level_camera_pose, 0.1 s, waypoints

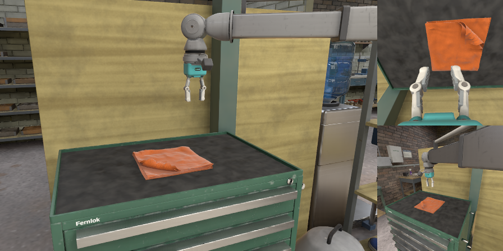R 19 128 828, 0 100 1, -93 1 -38, 32. Camera 1306, 0 25 97, 100 0 0
R505532457500600501407501462032

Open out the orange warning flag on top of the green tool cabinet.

R499532453500600500407500463032
